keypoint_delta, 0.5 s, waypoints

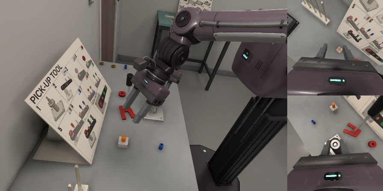R 131 464 613, -32 81 -49, -84 0 55, 31. L 19 374 389, -42 87 -26, -54 0 84, 52. Base. Camera 584, 9 62 78, 99 -14 0

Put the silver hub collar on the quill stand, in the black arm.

R500511500474500517525500483 L500500500500500500500500500 B500500500
